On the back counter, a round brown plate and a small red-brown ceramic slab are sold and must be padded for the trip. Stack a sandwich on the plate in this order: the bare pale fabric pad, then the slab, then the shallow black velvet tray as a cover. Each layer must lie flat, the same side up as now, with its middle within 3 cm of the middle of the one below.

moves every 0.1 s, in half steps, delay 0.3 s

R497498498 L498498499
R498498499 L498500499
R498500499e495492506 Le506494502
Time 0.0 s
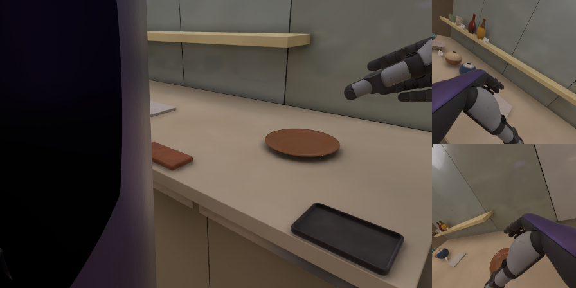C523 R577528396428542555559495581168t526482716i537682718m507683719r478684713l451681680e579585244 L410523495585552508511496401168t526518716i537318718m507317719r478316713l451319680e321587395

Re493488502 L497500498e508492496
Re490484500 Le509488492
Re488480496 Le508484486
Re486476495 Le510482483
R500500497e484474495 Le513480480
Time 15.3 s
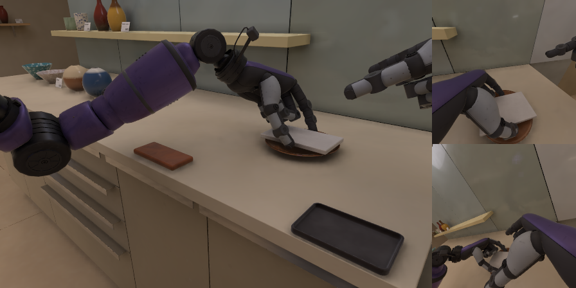C523 R577528396428542555559495581121t526481716i526680718m511576630r482570615l463568605e568569234 L557572438543581460432500426073t526485718i526351720m511421610r482425598l461427589e394563406

Lt501493500i501506500
Lt500501500i500499500l500500501
Lt500502500i500498500l500500501
Lt500503500i500498500l501500500
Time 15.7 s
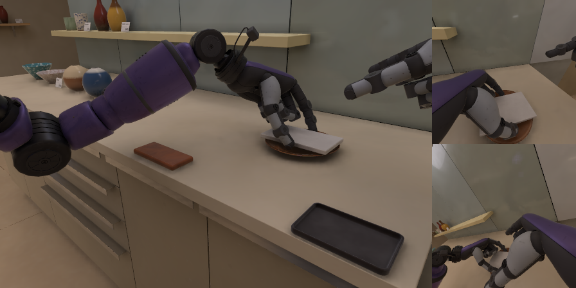C523 R577528396428542555559495581121t526481716i526680718m511576630r482570615l463568605e568569234 L557572438543581460432500426072t526485718i526351720m511421610r482425598l461427589e394563406

Lt500503500i500497500l501500500
Lt500508500i500493500m500501505r500501503l501501503
Lt500517500i500484500m500502512r500501506l502505505
Lt500524499i500477499m500503513r500502506l501502505
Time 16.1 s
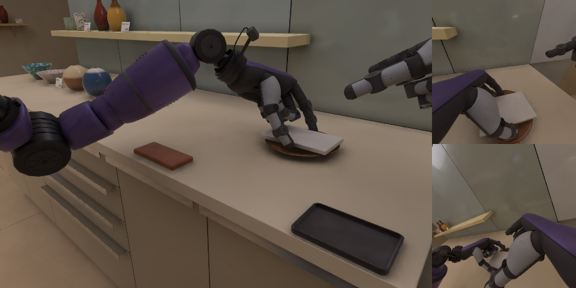C523 R577528396428542555559495581121t526481716i526680718m511576630r482570615l463568605e568569234 L557572438543581460432500426077t526488718i526348720m511421610r482425598l461427589e394563406

Lt501515500i501486500m500501512r500503511l501502509
Lt499510499m500500508l501501508
Lt499506499i500498500r499499506l501501507
Lt499504499m500500502r500500504
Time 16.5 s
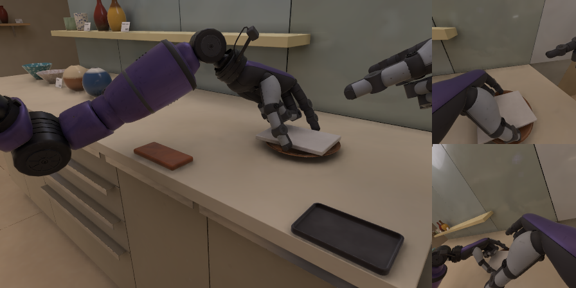C523 R577528396428542555559495581121t526481716i526680718m511576630r482570615l463568605e568569234 L557571438543581460432500426099t528503719i526331720m511424621r483426604l462431594e395563407

Lt499503499m500500501l501500502
hold
L498492499t500499500r500501501l501500501
L498484499r500501501
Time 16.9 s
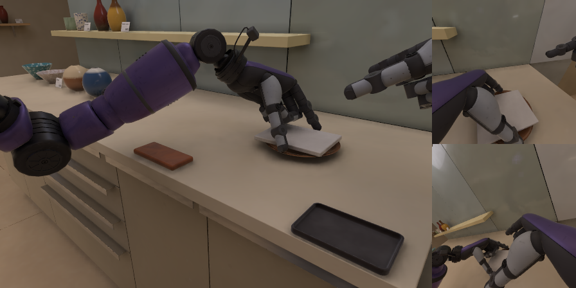C523 R577528396428542555559495581121t526481716i526680718m511576630r482570615l463568605e568569234 L557572438543581460432500426116t526516717i526324719m511424629r482428613l462431603e395563406

L498464499
L494444498
L469436494502500501500t500489501i500508500
L434446488t500485501i500511500
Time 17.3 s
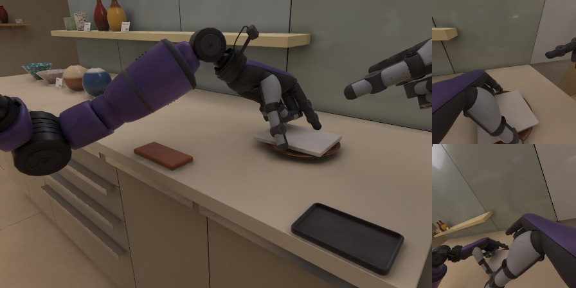C523 R577528396428542555559495581121t526481716i526680718m511576630r482570615l463568605e568569234 L557570438543581460433500426115t526515717i526324719m511424629r483429615l463432604e395563407

L405464486i500511500
L394484485499502502500t500490500i500510500
L392498484498504503500t500490500i500511500
L392506484t500490500i500511500
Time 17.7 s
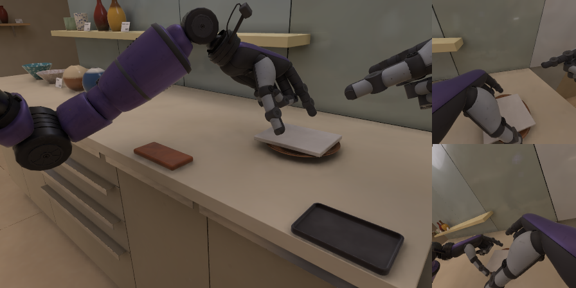C523 R577528396428542555559495581121t526481716i526680718m511576630r482570615l463568605e568569234 L550558437544582462433501425100t527505718i526332720m511424629r483430616l463432604e392561410

L392508484496506505500t500490500i500510500
L391508485t500491500i500511500
L390508482498504506500t500491500i500509500
L390510482t500493500i500504500
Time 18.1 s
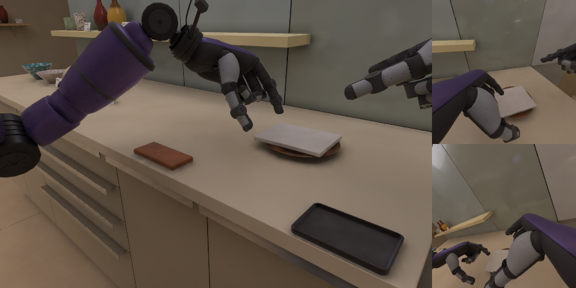C523 R577528396428542555559495581121t526481716i526680718m511576630r482570615l463568605e568568234 L527556434545582464434503425081t527492718i526346720m511424629r483430616l463432604e371565408

L392510484498504506500t500498500i500502500
L391512485t500498500
L394516485498504506500i500504500r500500499l500500499
L396518484i500501500r499500500l501500500e420482480
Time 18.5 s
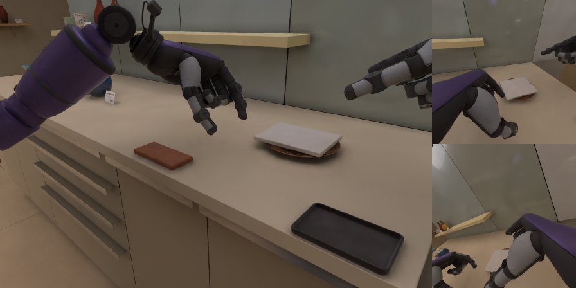C523 R577528396428542555559495581121t526481716i526680718m511576630r482570615l463568605e568568234 L504558430544582464434503425064t527481718i527357720m511424629r483430616l463432604e348566404

L405518486498504506500t500497500i500504500m500500499r500500499l500500499e431482478
L417520487t500499500i500498500m500500501r500500501l500500501
L431518488
L444518491
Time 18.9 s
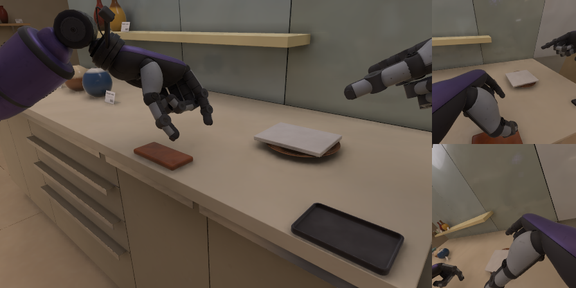C523 R577528396428542555559495581121t526481716i526680718m511576630r482570615l463568605e568569234 L481560427544583465434503425061t527479718i527359720m511424629r483430615l463432604e324563396

L464514495l501500500
hold
L496502499
L497500498
